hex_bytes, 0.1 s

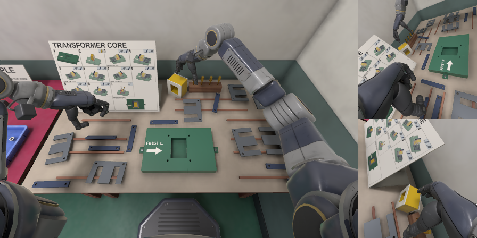R 34 443 540, 1 100 0, -71 1 70, 96, tips 15 -9 124, 21 102 126, 4 104 125, -12 104 122, -28 102 103. L -270 412 276, 12 99 -12, -73 0 -69, 24, tips 16 -20 107, 17 -74 107, 6 -44 73, -10 -40 65, -21 -39 59. Base. Head 0 55. Camera 593, 0 82 57, 100 0 0

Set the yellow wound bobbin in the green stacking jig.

8028AB83A8067F97660008008008008008008008008008008008008008008008008548478787D38298D8B61800800800800800800800800800800800800800800800800800800800800
